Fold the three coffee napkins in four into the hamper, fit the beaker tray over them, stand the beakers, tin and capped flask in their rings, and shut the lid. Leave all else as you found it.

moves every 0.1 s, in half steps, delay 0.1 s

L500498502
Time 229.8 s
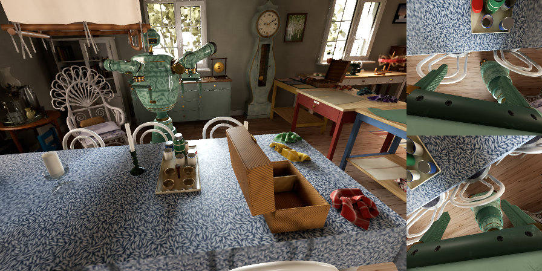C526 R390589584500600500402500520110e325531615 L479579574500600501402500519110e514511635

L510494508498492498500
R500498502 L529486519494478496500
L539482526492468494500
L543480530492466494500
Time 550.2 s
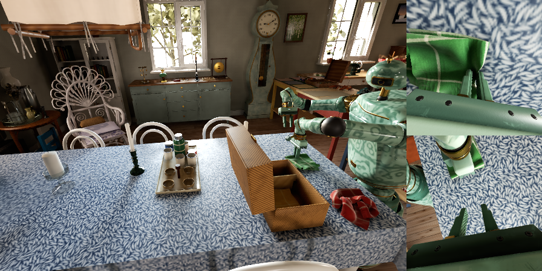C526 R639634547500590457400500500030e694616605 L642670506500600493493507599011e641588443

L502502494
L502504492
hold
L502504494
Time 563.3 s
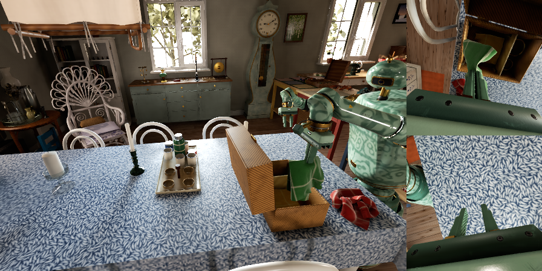C526 R639634547500590457400500500030e694616605 L591603394500600499489501599002e658569377

L481542487
L481540487
L483540489
L490538492
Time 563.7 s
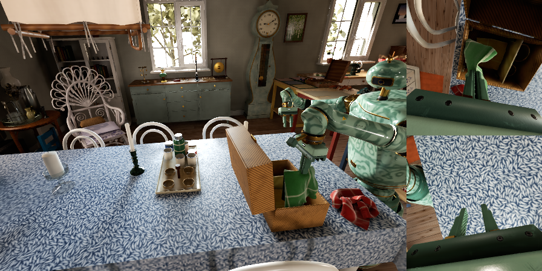C526 R639634547500590457400500500030e694616605 L587612392500600500489500599002e657573378

L498534496
L502532496
L502532496
L500532498
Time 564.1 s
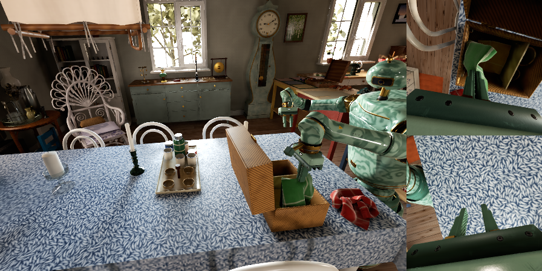C526 R639634547500590457400500500030e694616605 L586620391500600500489500599002e656578376

L500532498
L502528502
L502526504
L500524506
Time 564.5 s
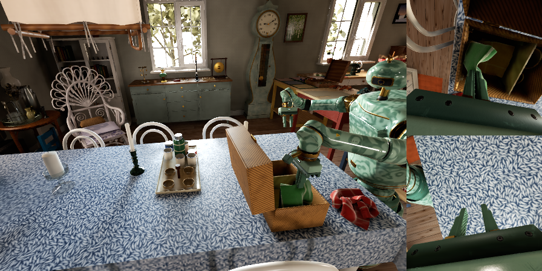C526 R639634547500590457400500500030e694616605 L586627391500600500489500599002e657582375

L500524508
L499524514
L499526518
L499526520
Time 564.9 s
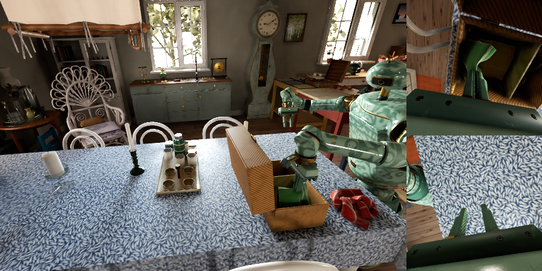C526 R639634547500590457400500500030e694616605 L586632393500600500489500599002e656583375

L499526520
L499526520
L499526522
L499526524
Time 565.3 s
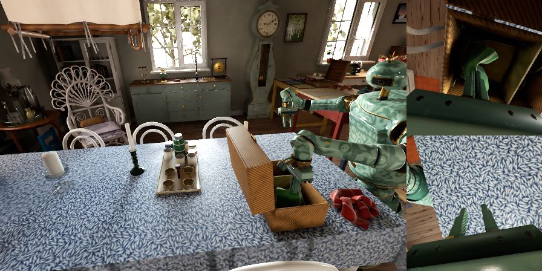C526 R639634547500590457400500500030e694616605 L585638397500600500489500599002e655586375

L497526524
L497524524
L499524524
L499524524
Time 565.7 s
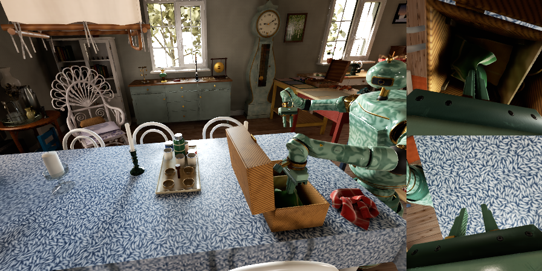C526 R639634547500590457400500500030e694616605 L585644403500600500489500599002e653588377

L497526526
L497526526
L497526524
L499524524
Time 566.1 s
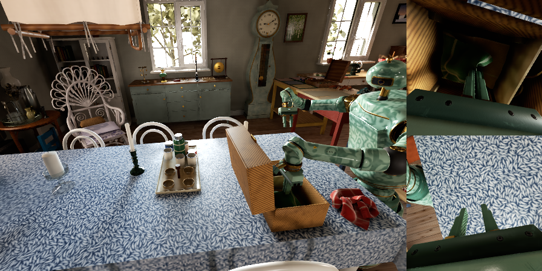C526 R639634547500590457400500500030e694616605 L584650408500600500489500599002e651590380

L499524524
L499522524
L499524524
L497522524
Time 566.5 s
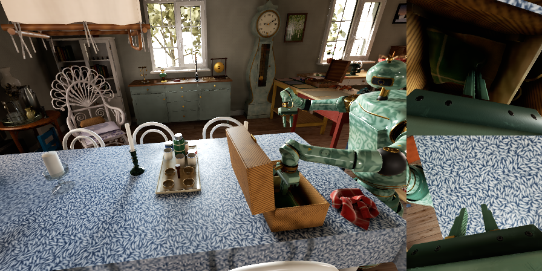C526 R639634547500590457400500500030e694616605 L584655413500600500489500599002e650593382

L497522522
L499518520
L501514516
L501510512
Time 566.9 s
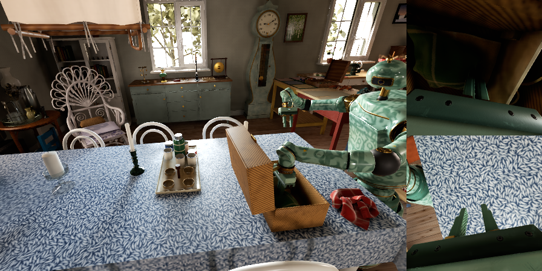C526 R639634547500590457400500500030e694616605 L583660418500600500489500599002e648595385

L501510512
L499510512
L499510512
L500506506
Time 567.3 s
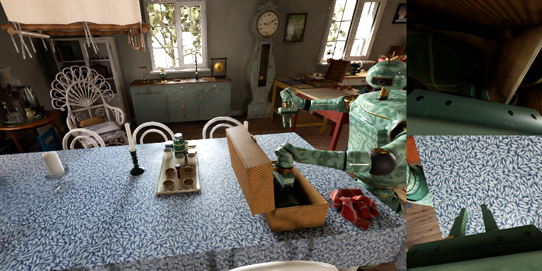C526 R639634547500590457400500500030e694616605 L583663421500600500489500599002e647597387

hold
hold
hold
L500480502
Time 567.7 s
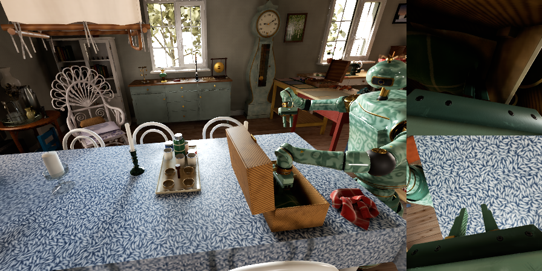C526 R639634547500590457400500500030e694616605 L583663421500600500489500599002e647597387

L502462502
L502454500
L502456500500500498500
L502456502
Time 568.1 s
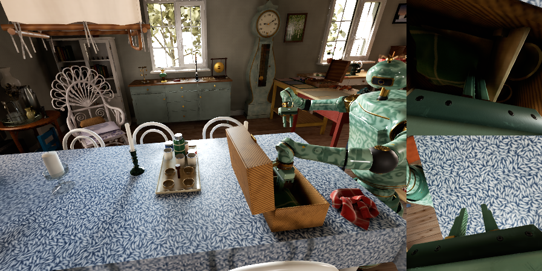C526 R639634547500590457400500500030e694616605 L583656421500600500489500599002e647594387

L502458502
L502456500
L502456502
L500456504
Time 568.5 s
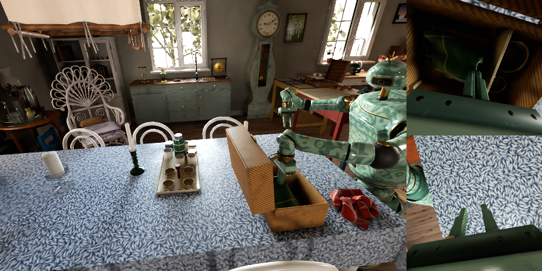C526 R639634547500590457400500500030e694616605 L583647421500600500489500599002e647590387

L500456506
L500456508
L500456508e498472510
L500458508
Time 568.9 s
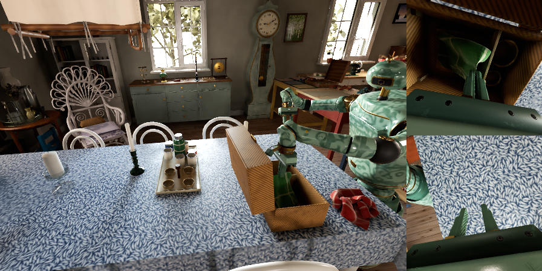C526 R639634547500590457400500500030e694616605 L583638423500600500489500599002e647585388

L500458508
L500462506
L500466506
L500470508
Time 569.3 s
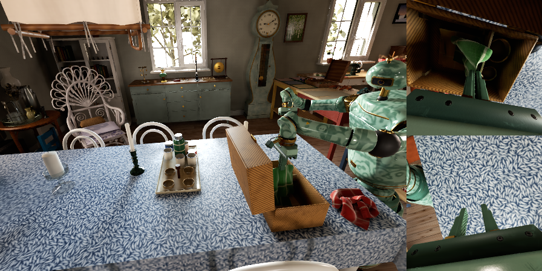C526 R639634547500590457400500500030e694616605 L583629424500600500489500599002e647580391

L502472508
L502482504
hold
hold
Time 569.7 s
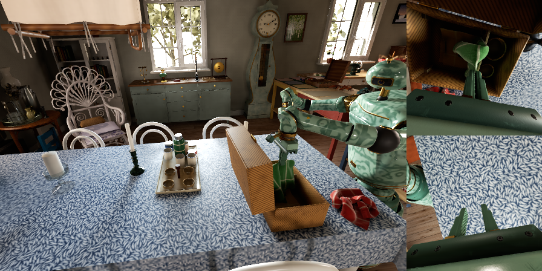C526 R639634547500590457400500500030e694616605 L583625426500600500489500599002e647578392

hold
hold
hold
hold
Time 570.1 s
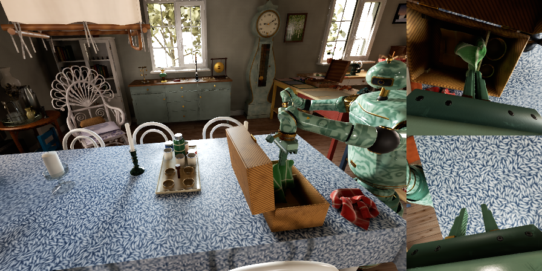C526 R639634547500590457400500500030e694616605 L583625426500600500489500599002e646578392

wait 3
L504476492
L507454484
L511442479
L511444479500502500500
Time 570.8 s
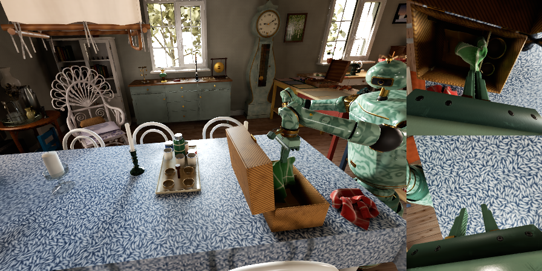C526 R639634547500590457400500500030e694616605 L583619423500600500489500599002e647576392

L509446480
L509446482
L516448489498500504500
L522448497498500508500
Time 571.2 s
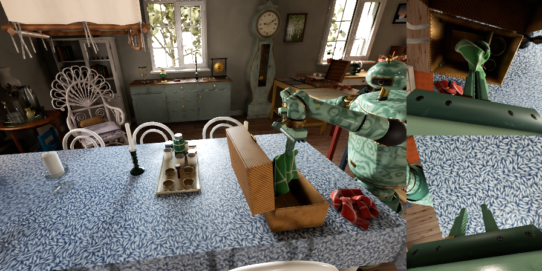C526 R639634547500590457400500500030e694616605 L586606419499600500490500600002e650569390

L526448501498500508500
L526448503498500508500
L524450503500500508500
L526452507500500508500
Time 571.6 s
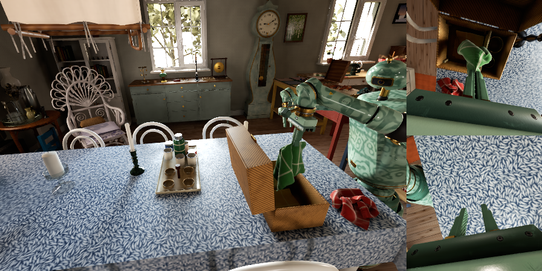C526 R639634547500590457400500500030e694616605 L591595420492600499490500599002e655563386

L537470526
L550490546500500502500
L557500556
L557502558
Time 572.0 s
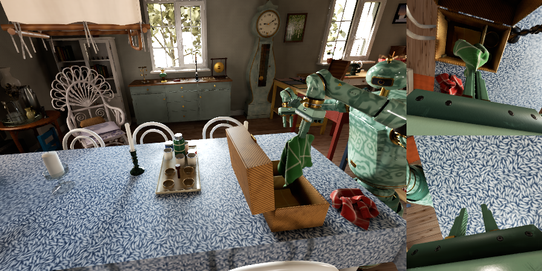C526 R639634547500590457400500500030e694616605 L599591426489599499490500599002e658560384

L557502558
L557502560500502498500
L557500560
L557500558
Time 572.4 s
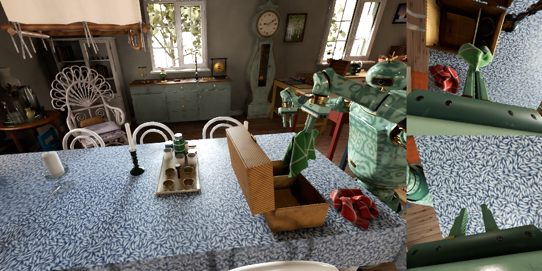C526 R639634547500590457400500500030e694616605 L612592440489599498491501600002e660556385

L557502558
L557502558
L557502558502502500500
L555502560
